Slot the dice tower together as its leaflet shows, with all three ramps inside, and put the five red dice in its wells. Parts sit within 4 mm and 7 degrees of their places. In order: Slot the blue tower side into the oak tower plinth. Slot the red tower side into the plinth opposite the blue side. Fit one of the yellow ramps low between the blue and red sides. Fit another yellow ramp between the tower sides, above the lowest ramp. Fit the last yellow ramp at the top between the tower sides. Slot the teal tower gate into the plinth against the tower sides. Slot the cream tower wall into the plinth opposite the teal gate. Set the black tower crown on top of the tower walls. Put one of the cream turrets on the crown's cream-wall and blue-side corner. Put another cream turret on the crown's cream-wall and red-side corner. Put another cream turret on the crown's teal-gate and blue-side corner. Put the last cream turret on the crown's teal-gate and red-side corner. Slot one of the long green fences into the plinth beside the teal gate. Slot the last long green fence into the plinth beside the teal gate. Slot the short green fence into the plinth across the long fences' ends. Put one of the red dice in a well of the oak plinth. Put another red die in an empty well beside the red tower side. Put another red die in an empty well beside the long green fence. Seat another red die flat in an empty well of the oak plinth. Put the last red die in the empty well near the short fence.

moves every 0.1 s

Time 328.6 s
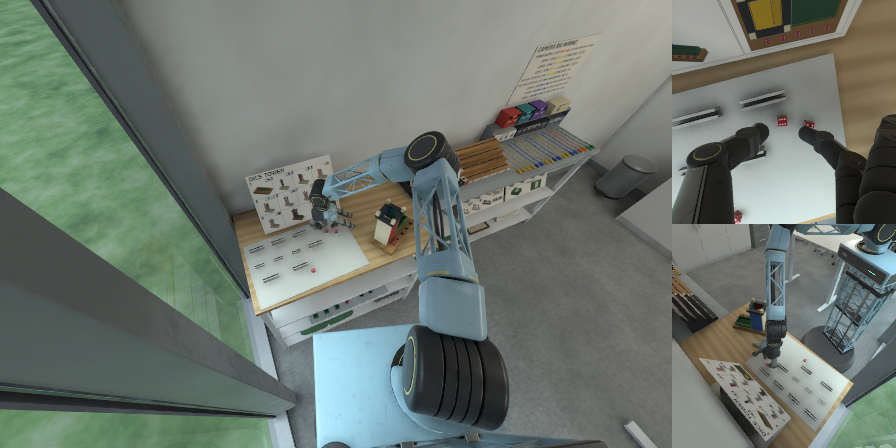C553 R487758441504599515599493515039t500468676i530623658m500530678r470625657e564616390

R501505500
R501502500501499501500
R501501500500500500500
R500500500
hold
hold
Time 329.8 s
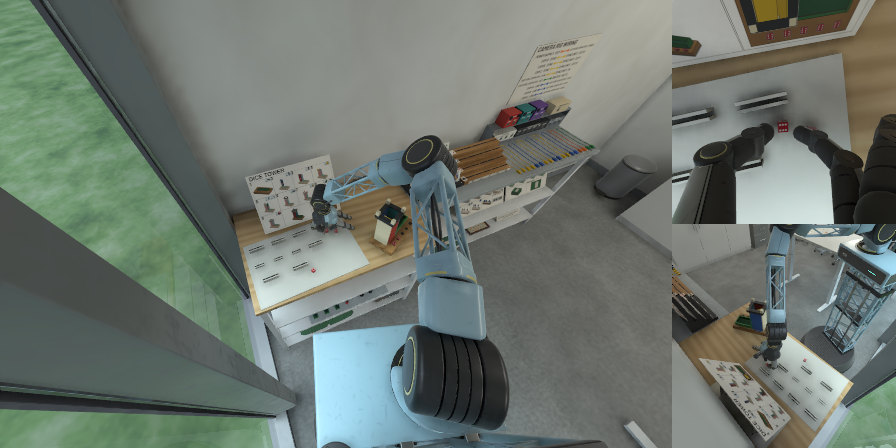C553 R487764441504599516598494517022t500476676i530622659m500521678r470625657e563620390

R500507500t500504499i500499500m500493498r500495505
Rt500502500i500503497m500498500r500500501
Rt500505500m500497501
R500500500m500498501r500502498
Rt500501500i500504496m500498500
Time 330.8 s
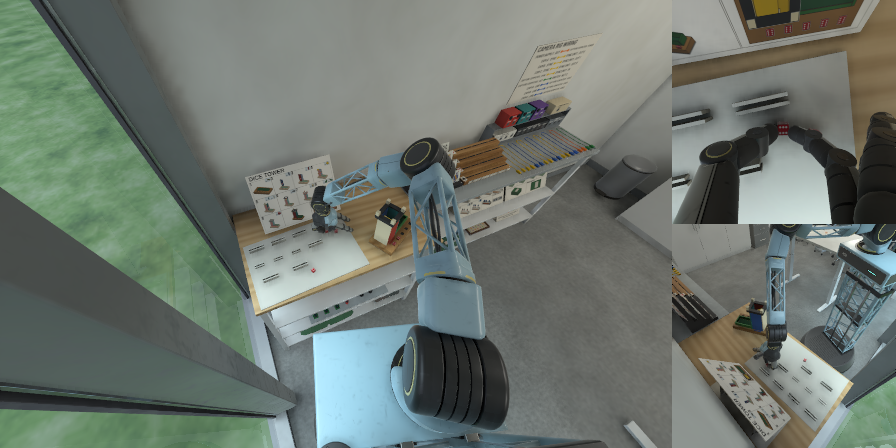C553 R487766441503599516598494517012t500480676i530615665m500515678r470617664e562621391

Ri500499501r500495503
R500499500i500498501r500493505
R500497500i500495503
R500492500i500498501r500494504
R500487500
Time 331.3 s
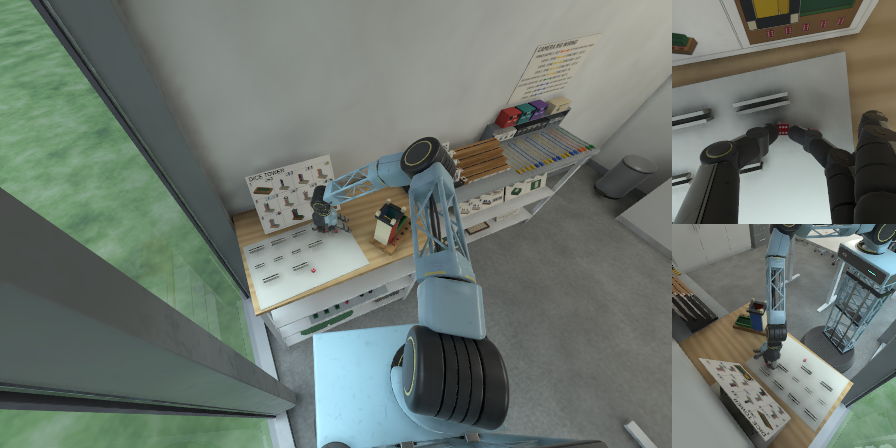C553 R487765441503599516598494517012t500481676i530607671m500515678r470608670e563620390

R500484500
R500486499
R500491499
R500495500
hold
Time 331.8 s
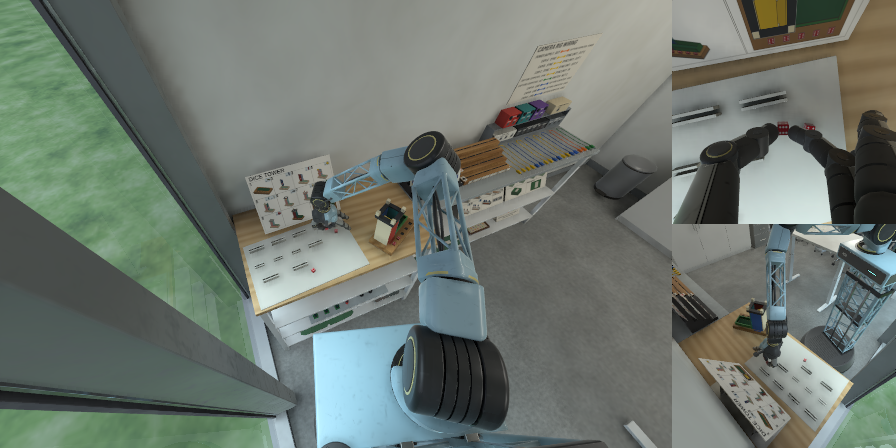C553 R487759441503599517598494517012t500481676i530607671m500515678r470607671e564616390

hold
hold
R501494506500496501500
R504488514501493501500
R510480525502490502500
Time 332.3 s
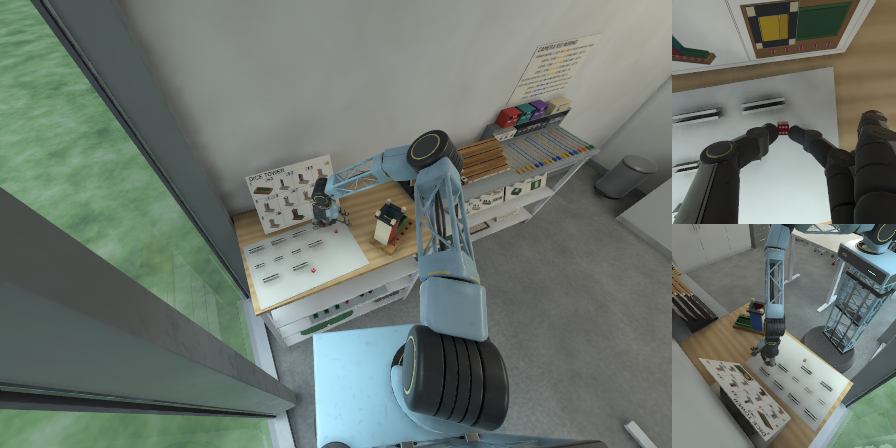C553 R488756445502598518597494523012t500481676i530607671m500515678r470606671e565615390

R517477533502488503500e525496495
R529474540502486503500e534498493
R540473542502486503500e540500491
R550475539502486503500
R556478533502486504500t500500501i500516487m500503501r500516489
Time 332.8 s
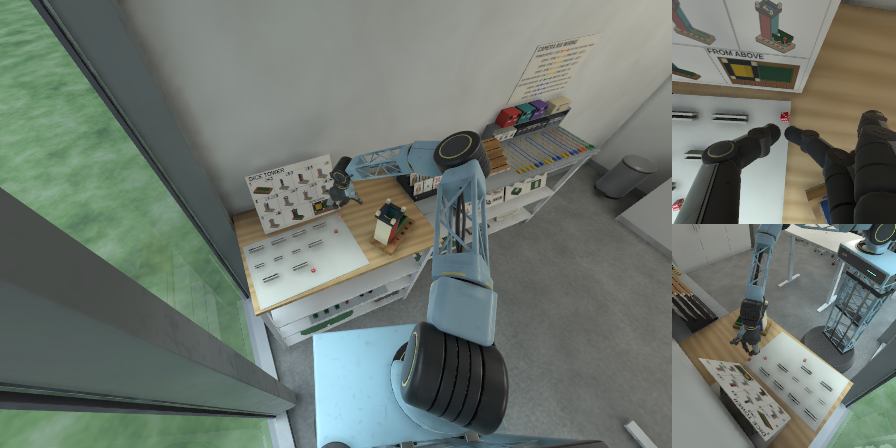C553 R506743464492598520589498546004t500483675i530608670m500511676r470607670e582613386

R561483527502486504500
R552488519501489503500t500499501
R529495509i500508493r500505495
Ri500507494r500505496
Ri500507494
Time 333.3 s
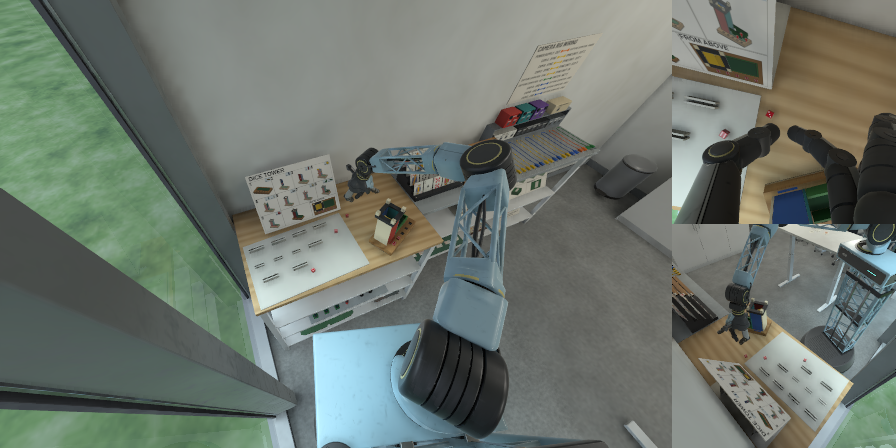C553 R522739471486597520582500557009t500482676i530619662m500515678r470620661e598615380

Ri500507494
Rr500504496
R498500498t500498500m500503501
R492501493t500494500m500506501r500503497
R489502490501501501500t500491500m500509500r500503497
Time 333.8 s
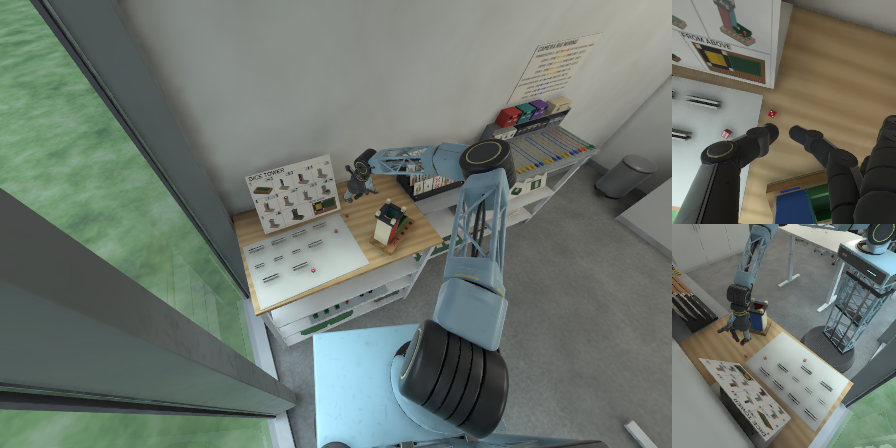C553 R520739469486597520583500556016t500480676i530625657m500518678r470621660e597615380

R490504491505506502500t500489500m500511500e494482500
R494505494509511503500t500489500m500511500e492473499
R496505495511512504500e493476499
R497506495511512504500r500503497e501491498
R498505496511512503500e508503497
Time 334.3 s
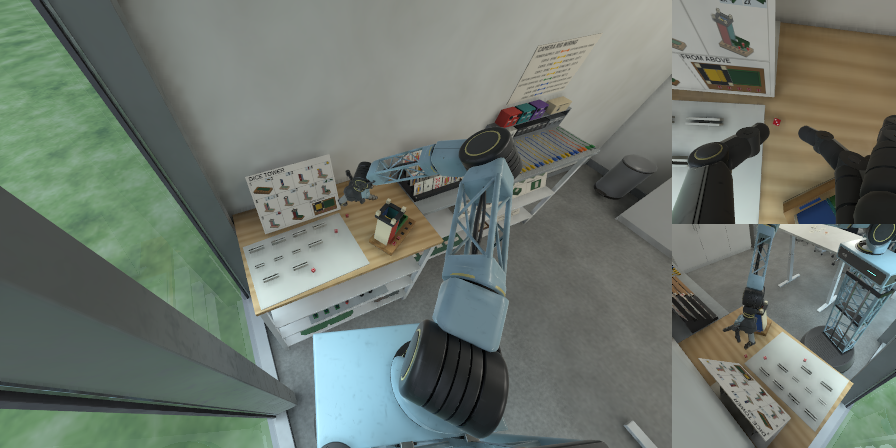C553 R518742466486592537591497540039t500468676i530625657m500530678r470620661e595607380

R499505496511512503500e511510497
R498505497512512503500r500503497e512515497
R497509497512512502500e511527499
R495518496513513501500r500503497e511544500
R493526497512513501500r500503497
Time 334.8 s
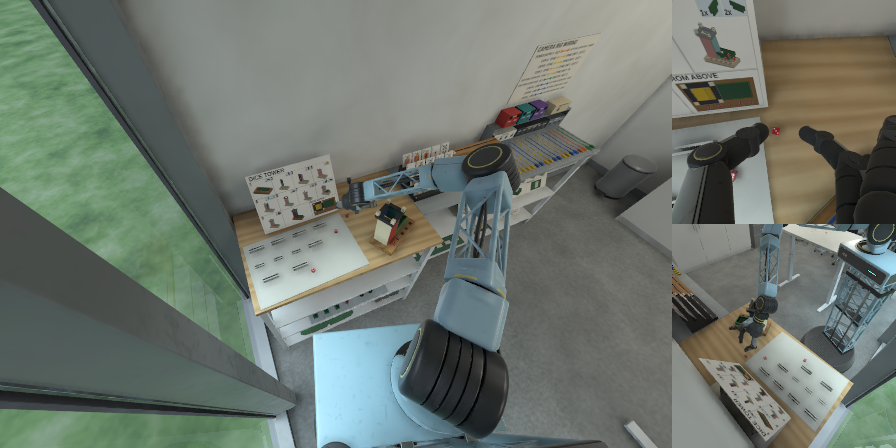C553 R516747465493582557598494519040t500467676i530625657m500531678r470618663e600617379

R493534498508508501500r500506494
R495535501
R498530502502501500500
R498520501
R500509500
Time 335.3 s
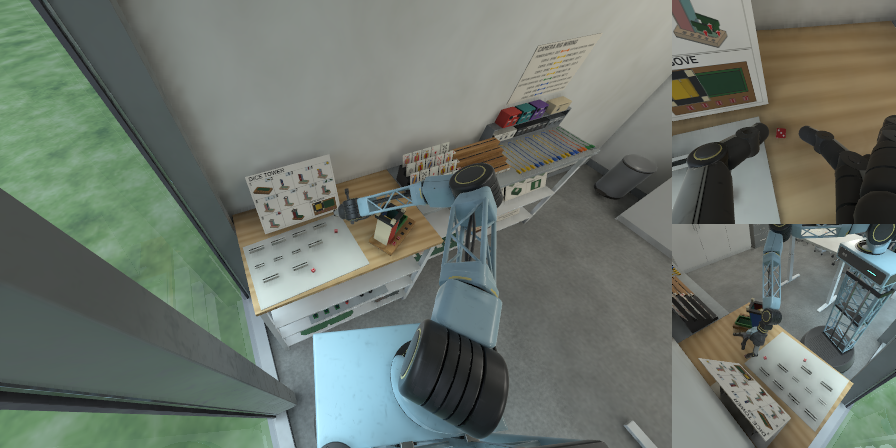C553 R514761466496579561599494514040t500467676i530625657m500531678r470619662e598634381

R500503499
hold
hold
R500500500
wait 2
R499505501500502500500t500503500m500497500
R498510501500504500500t500507500m500493500
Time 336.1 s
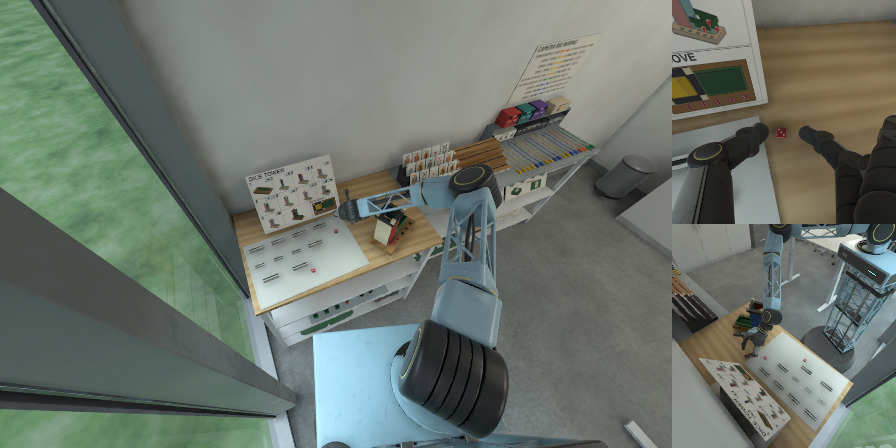C553 R514762466496579561599494513040t500467676i530625657m500530678r470619662e598636381

R498515500t500510500m500490500
R499515500500502500500t500512500m500489500e495516501
R500512500t500502499m500497499e499513499
R499507500t500505498i500497502m500493497r500503497
R500503500t500503500i500500499m500497500r500506495
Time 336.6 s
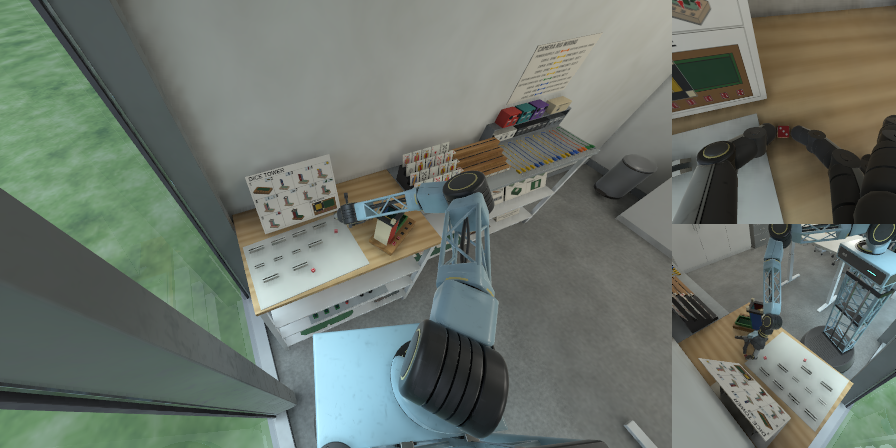C553 R514768466498579561599494510019t500477676i530624658m500519677r470619662e596642381

Rt500504501i500501499m500497501
Rt500503500m500498501
Rt500501499i500501500m500498499
Rt500502499i500494505m500496498r500498502
Rt500501499m500497498r500495504
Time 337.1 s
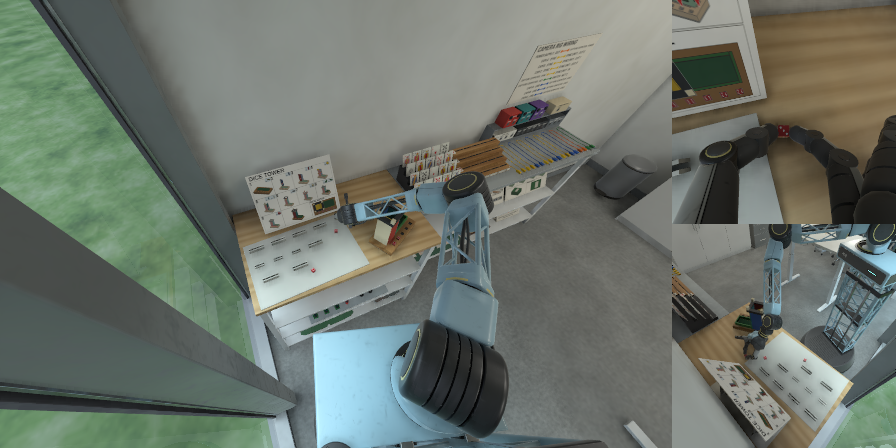C553 R514768466498579561599494510013t500480676i530624658m500517678r470624657e596642381

Rt500503499i500494505m500496499r500494505
Rr500495504
Ri500502498r500494504
Ri500502498r500495504
R500498500r500495504
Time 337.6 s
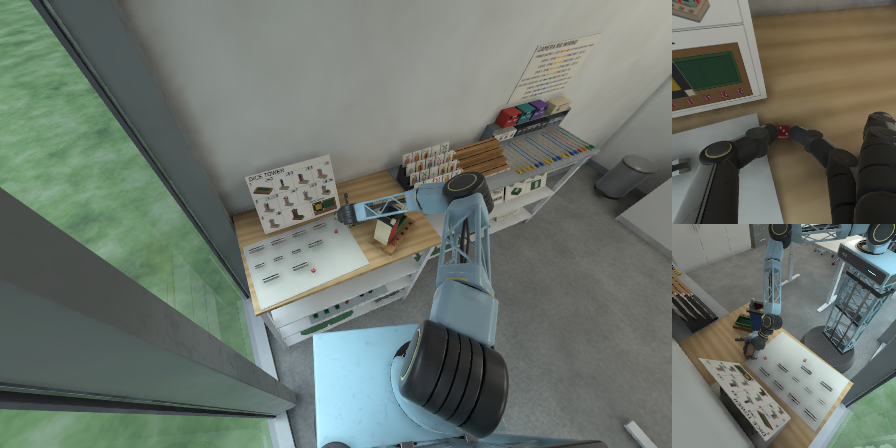C553 R514768466498579561599494510013t500480675i530613667m500516678r470615665e596642381

R500496500r500496503
R500492500r500498501
R500488499
R500485500r500499500
R500486500
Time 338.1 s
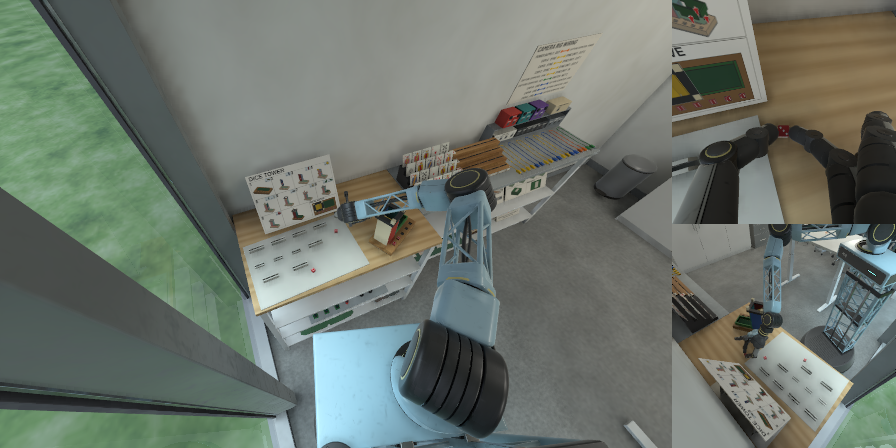C553 R514764466498579561599494510013t500480675i530611668m500516678r470611667e597639381

R499490500
hold
R500499500
hold
hold
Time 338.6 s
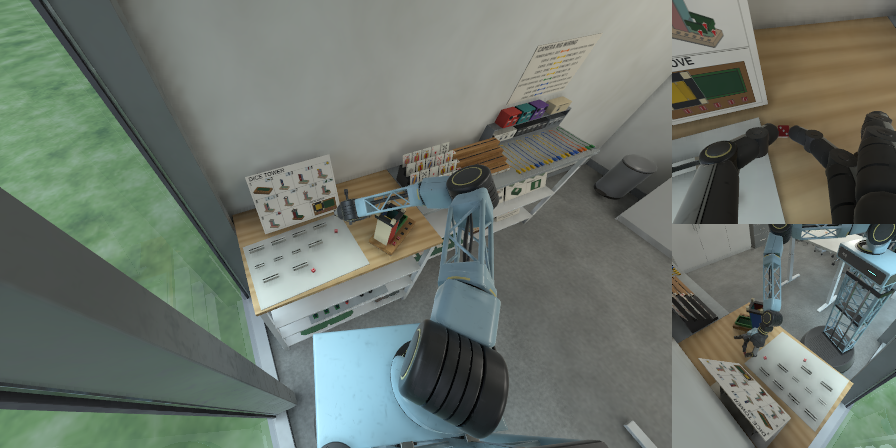C553 R514761466498579561599494510013t500480675i530611668m500516678r470610668e597636381

hold
R500495493
R500490485
R498489472e512494495
R497493462499500499500e511497495
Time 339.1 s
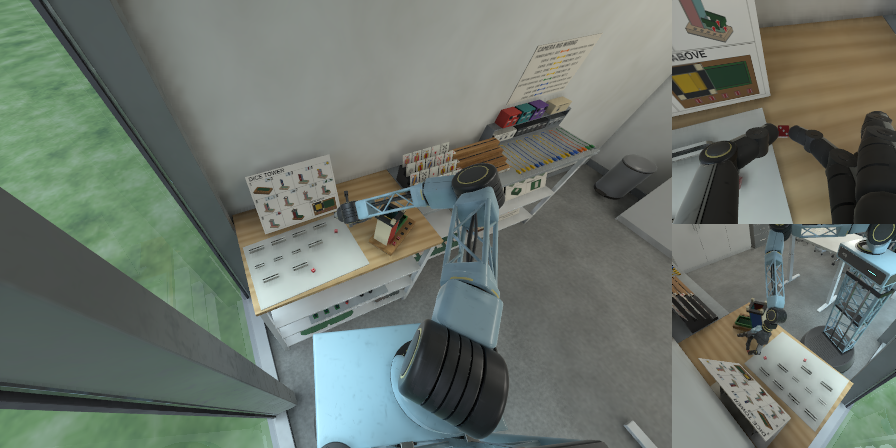C553 R513758458498579561599494510013t500480675i530611668m500516678r470610668e599634380

R494498460492497499500
R494500466485493497500e495474504
R496501480480491496500
R497501490478490495500i500505496m500495498r500499501e491486504
R498499498478490495500t500504499i500504497m500494498r500498501
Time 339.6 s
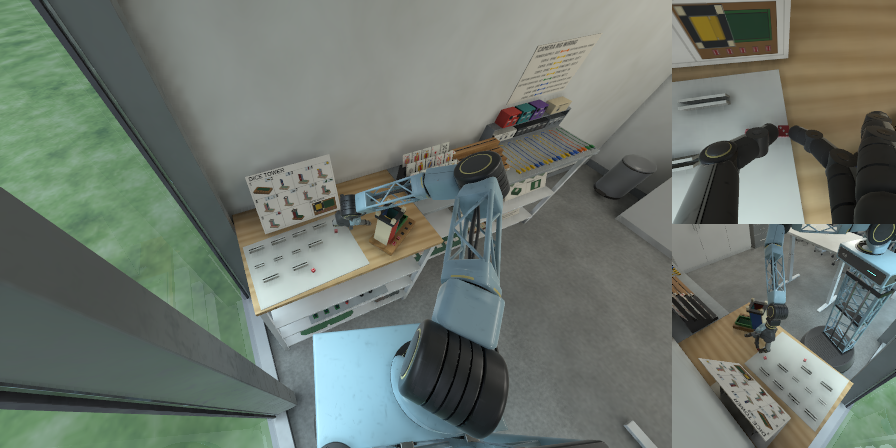C553 R512758445498593538597493524012t500480675i530611668m500516678r470610668e598624381

R499500496478490494500t500503499m500495498r500497502e492509505
R498498499478490493500e484507508
R497501496476490492500t500503499i500503498m500495498r500498501
R496500498475488489500r500498501
R495501496472486487500r500498501
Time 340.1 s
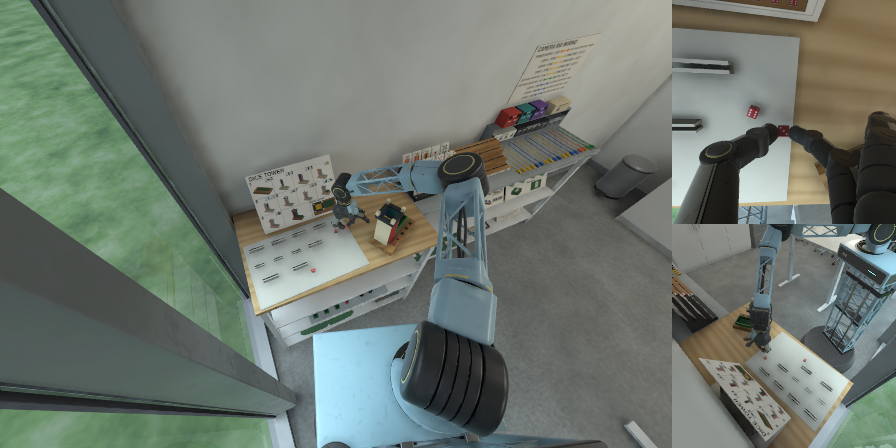C553 R511759443508600500589493545012t500481675i530613666m500516678r470606670e588629385

R494502495470485484500
R495502495471485483500
R493503489474486483500
R493504483478487483500
R491506468486491487500
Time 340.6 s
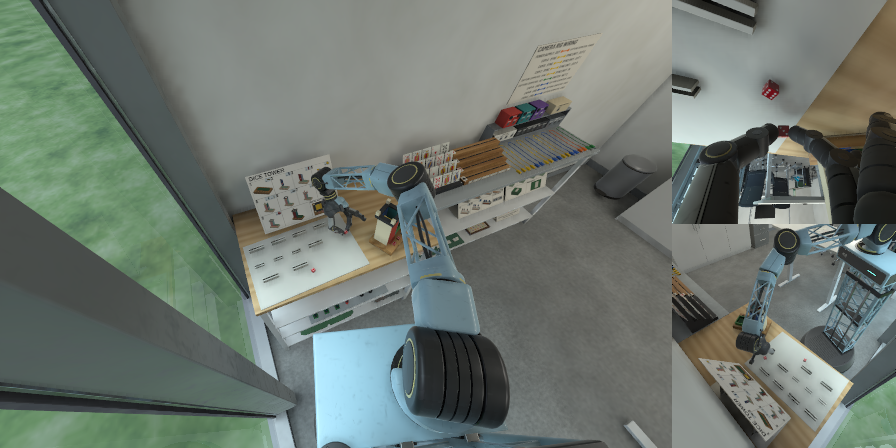C553 R508760436537585463574496567012t500481675i530614666m500516678r470606670e556642391

R489508455494496493500
R492507452
R494505459e511490500
R495504471
R497503481
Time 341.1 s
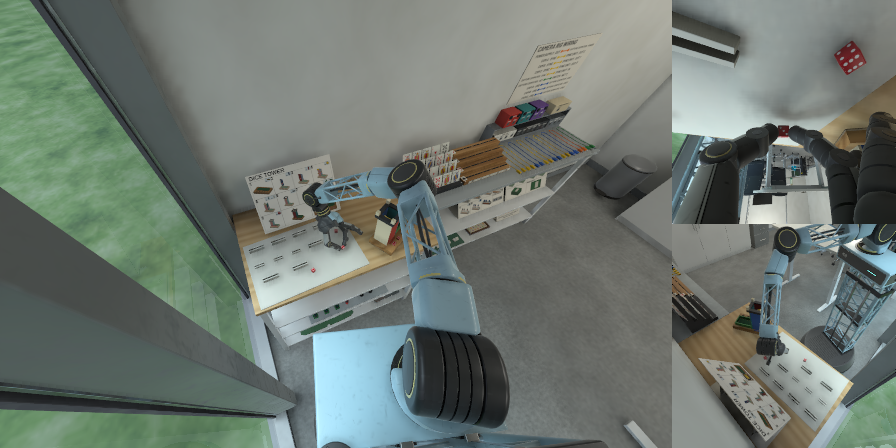C553 R505763416541583462573495568012t500481675i530614666m500516678r470606670e557640391

R500502490m500496499
R500501496r500501500
Ri500501499r500503499
Ri500502498r500503498
hold
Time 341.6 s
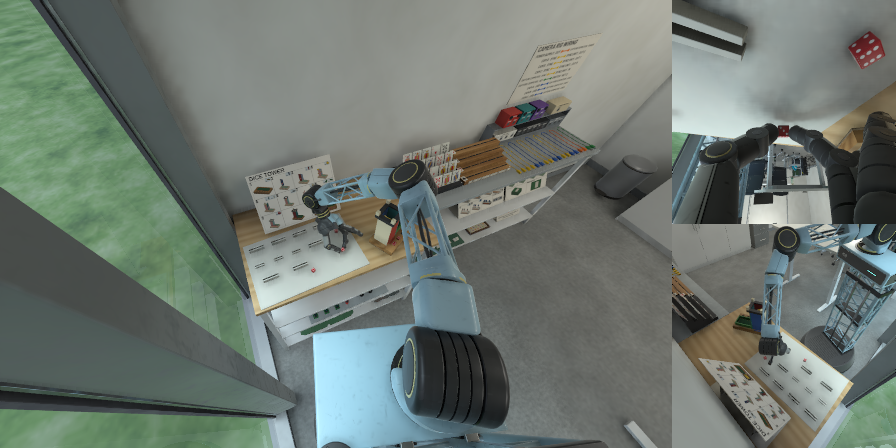C553 R505764414541583462573495568012t500481675i530612667m500516678r470608669e557640391

hold
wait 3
R500501499
R500503499
R500504500t500502500r500501500
R500505500
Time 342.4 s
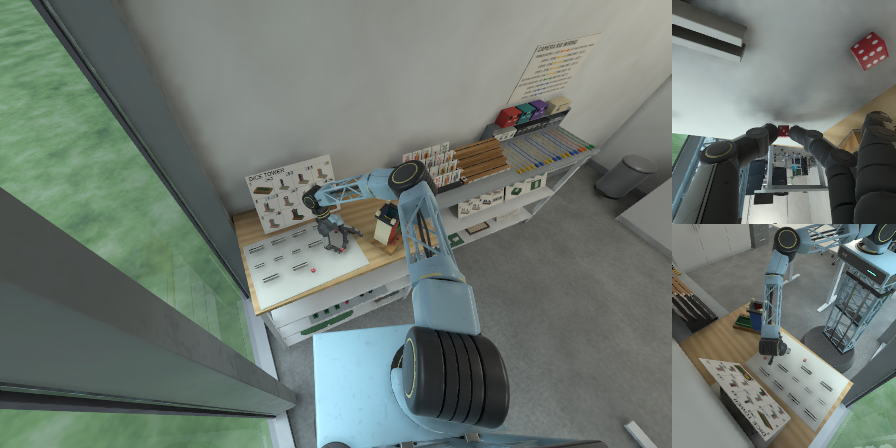C553 R505764414541583462573495568012t500481676i530611668m500516678r470609668e557640391

R500505500
R500505499
R500504500
hold
hold
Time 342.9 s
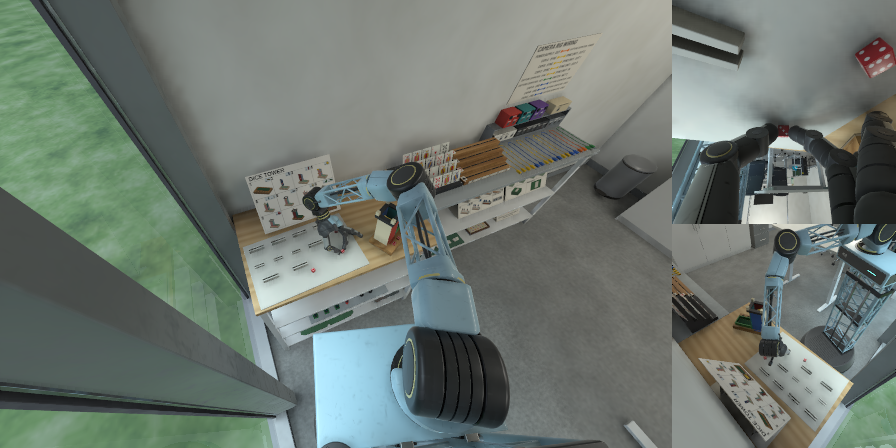C553 R504767414541583461573495568012t500480676i530611668m500516678r470610668e556642391

R500500500
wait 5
Rt500502499i500503498m500498499
Rt500501500i500501500m500499500
Rt500499500m500501500
hold
Rt500498500i500498501m500501500
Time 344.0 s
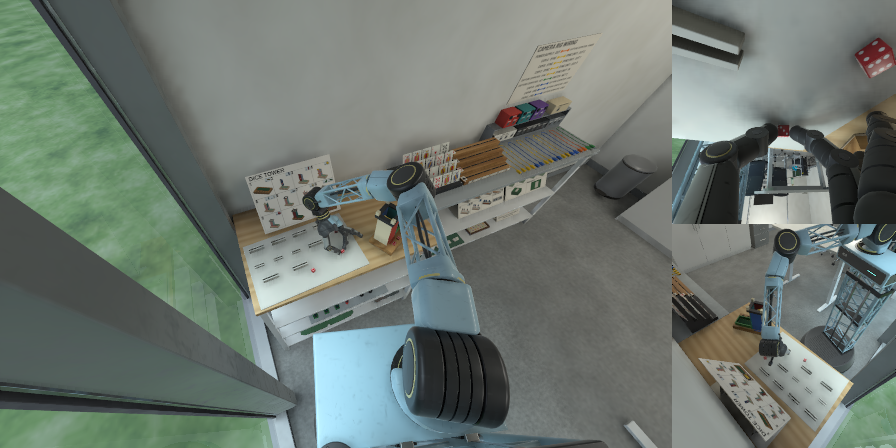C553 R504767414541583462573495568015t500480676i530611668m500518678r470610668e556642391

Rt500498500i500497502m500501500
Rt500494500i500497502m500505500
Rt500492500i500507496m500506500r500507495
Rt500492500i500512491r500511492
Rt500493500i500513490m500503500r500511491
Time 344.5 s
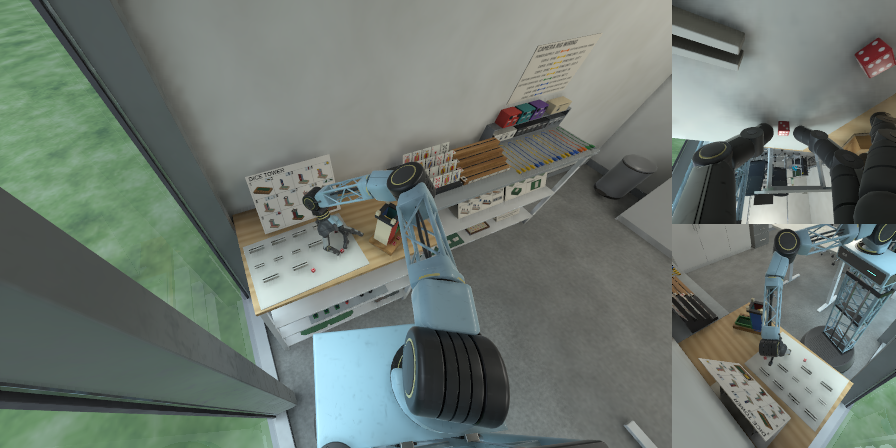C553 R504767414541583462573495568027t500473676i530617663m500523678r470618663e556642391

Ri500509492r500508493
Ri500505496r500505496
R500496500i500503497
R500489500t500499500r500501499
R500483500t500502500
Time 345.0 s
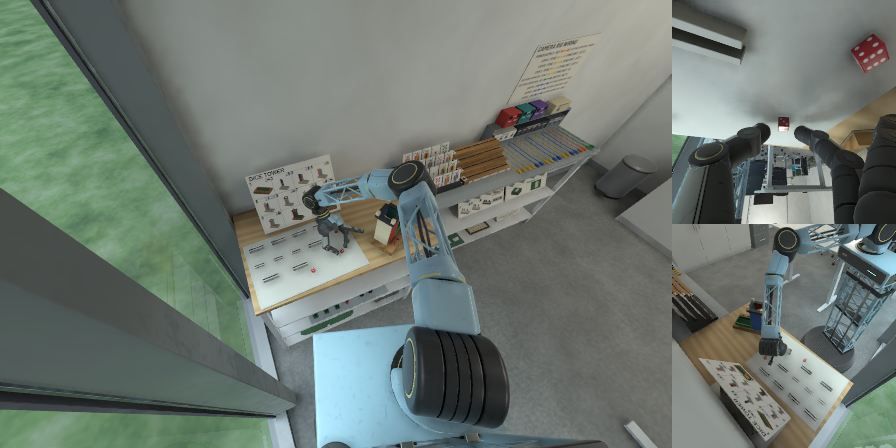C553 R504764414541583462573495568031t500469676i530621660m500524678r470623658e557640391

R500482500t500503500r500500499
R501486500t500504500i500503497
R501492500i500503497r500503497
Ri500503497r500503497
Ri500503497r500503497
Ri500503497r500503497
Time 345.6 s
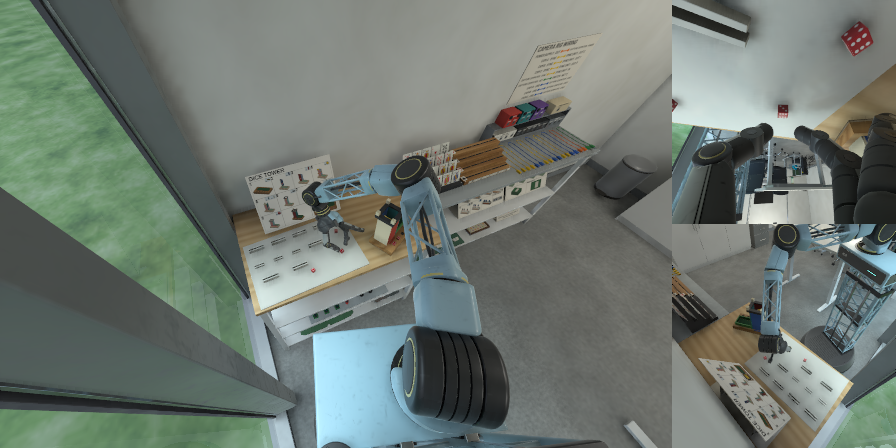C553 R505759414541583462573495568027t500473676i530617663m500524678r470618663e558636391

Ri500503497r500503497
Rr500503497
Ri500505496
Rr500505496
hold
Ri500505496
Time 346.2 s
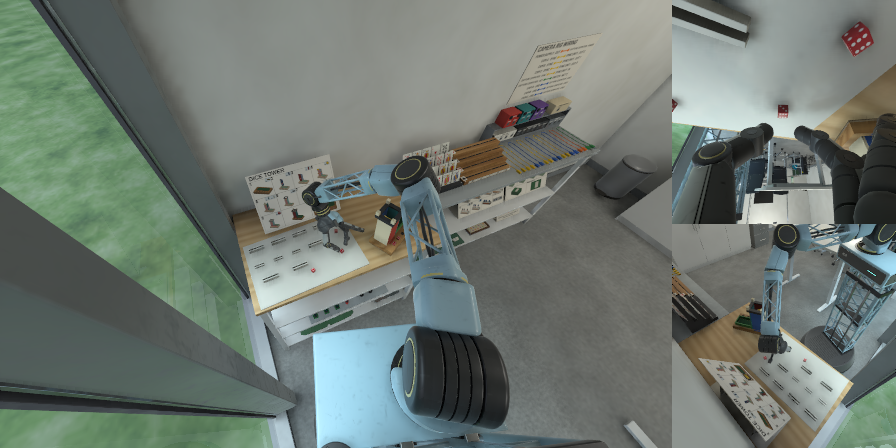C553 R505759414541583462573495568027t500473676i530621661m500524678r470619662e558636391

R500499500t500499500i500504496m500502500r500505496
R500498499503500503500t500495500m500505500r500505496
R501496499508501507500t500494500i500504496m500506500
R503495497514502511500
R505494496519503515500r500502498
